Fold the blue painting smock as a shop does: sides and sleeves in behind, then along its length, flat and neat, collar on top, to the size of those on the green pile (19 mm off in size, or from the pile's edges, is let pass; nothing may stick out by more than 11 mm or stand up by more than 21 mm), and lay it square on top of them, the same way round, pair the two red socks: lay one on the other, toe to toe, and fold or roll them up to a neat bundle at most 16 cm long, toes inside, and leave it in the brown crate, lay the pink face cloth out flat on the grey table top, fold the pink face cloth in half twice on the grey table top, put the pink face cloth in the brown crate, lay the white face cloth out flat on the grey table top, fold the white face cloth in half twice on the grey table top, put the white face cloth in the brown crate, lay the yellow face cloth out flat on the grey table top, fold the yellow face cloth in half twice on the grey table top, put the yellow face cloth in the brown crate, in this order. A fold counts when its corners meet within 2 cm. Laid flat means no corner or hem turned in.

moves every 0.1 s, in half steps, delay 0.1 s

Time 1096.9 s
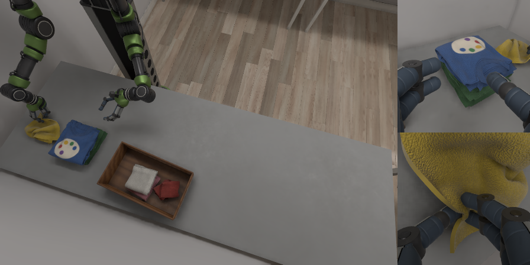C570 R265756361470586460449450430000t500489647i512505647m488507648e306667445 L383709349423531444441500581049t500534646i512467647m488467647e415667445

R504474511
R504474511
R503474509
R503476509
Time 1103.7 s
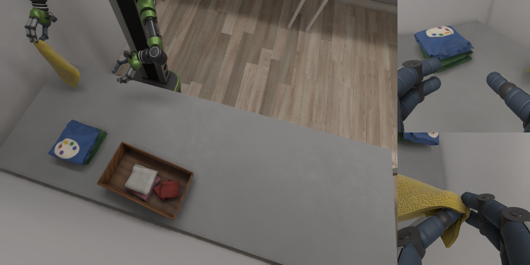C570 R303674428480531407493405470000t500490646i512505647m488507648e345647554 L396700397422531445442500582049t500534646i512467647m488467647e429659493

hold
hold
hold
hold
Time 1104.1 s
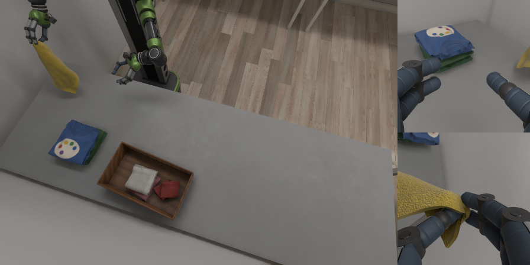C570 R303674428480531407493405470000t500490646i512505647m488507648e345646554 L396700397422531445442500582049t500534646i512467647m488467647e429659493

hold
hold
hold
hold
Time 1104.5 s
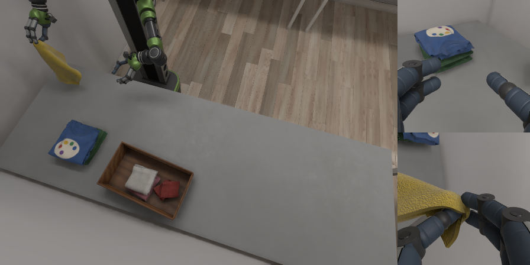C570 R303674428480531407493405470000t500490646i512505647m488507648e345646554 L396700397422531445442500582049t500534646i512467647m488467647e429659493

hold
hold
hold
hold
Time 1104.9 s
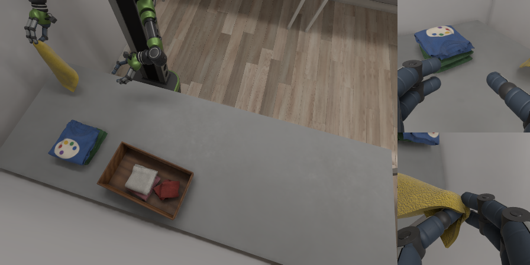C570 R303674428480531407493405470000t500490646i512505647m488507648e345646554 L396700397422531445442500582049t500534646i512467647m488467647e429659493

R510500488 L488504508500500502500
R521500473500502500500 L479510517498502502500
R528500464 L470514523497502504500
R529498462500502500500 L467514525497502504500
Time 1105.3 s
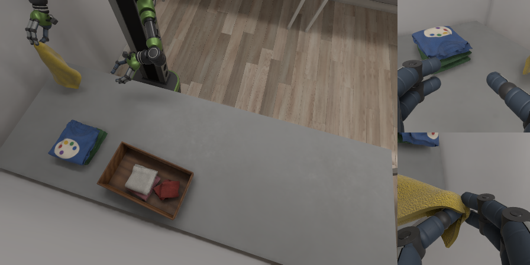C570 R306674424479531407493405470000t500490646i512505647m488507648e339648553 L393702399422530446443500582049t500534646i512467647m488467647e429658495

R529498462500502500500 L467514525497502504500
R531500463500502500500 L470514523497502504500
R531500461500502500500 L470514523497502504500
R531500461500502500500 L470514523497502504500
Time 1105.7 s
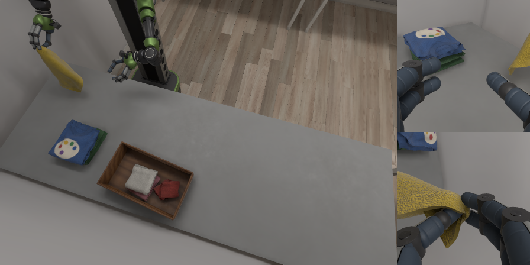C570 R311674417478531408493405470000t500490646i512505647m488507648e331651548 L387704403420527446444500583049t500534646i512467647m488467647e430658498

R529498460500502500500 L469514525497502504500
R531498463500502500500 L470514523497502504500
R531498463500502500500 L470514523497502504500
R531500463 L470514523497502506500
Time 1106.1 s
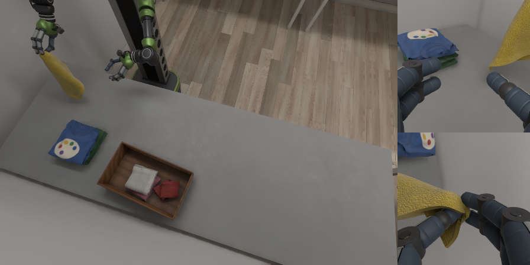C570 R316674411477531408492405470000t500490646i512505647m488507648e327654543 L382706406419525446445500583049t500534646i512467647m488467647e431657500

R529500462500502500500 L469514525
R529500462500502500500 L469514525497502504500
R531498463500502500500 L469514525497504504500
R531498463500502500500 L470514523497504504500
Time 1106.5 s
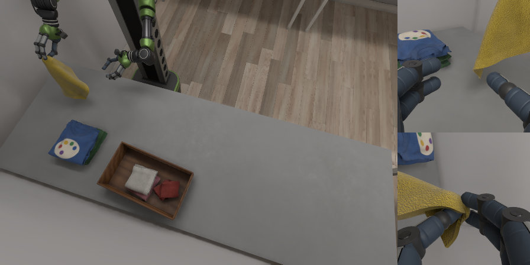C570 R321675404475531408492405470000t500490646i512505647m488507648e324656535 L376709410418522447446500584049t500534646i512467647m488467647e433657502

R531498463500502500500 L470514523497502504500
R529500462500502500500 L468514523497502504500
R531498461500502500500 L469514525497502504500
R528498464 L472512524497502504500
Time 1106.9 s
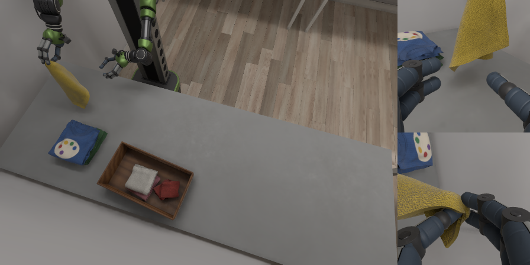C570 R327675396474531409492405470000t500490646i512505647m488507648e324659524 L369712415417519448447500585049t500534646i512467647m488467647e436657502

R520498477 L481510517
R510500490 L490504508
hold
hold
